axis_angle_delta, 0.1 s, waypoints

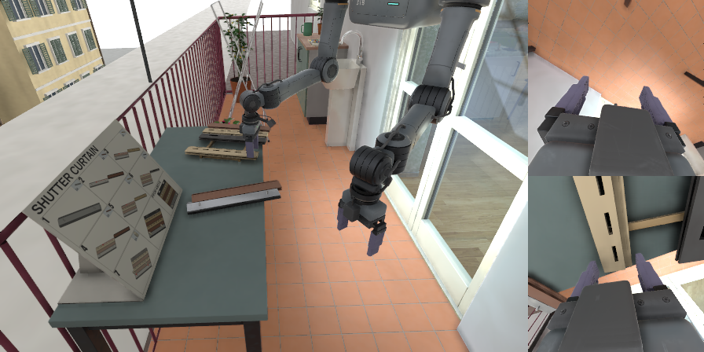R 443 -226 43, 0 0 -100, -67 -74 0, 68. L 480 401 90, 0 0 -100, 0 -100 0, 94. Base. Camera 946 777 639, -41 -74 -54, -87 50 -3

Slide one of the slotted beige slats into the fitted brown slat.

right position: -0.1 0.0 -1.7; rotation: 0.04 -0.29 0.96 0.6
left position: 0.0 0.0 0.1
base: 0.0 0.1 0.0
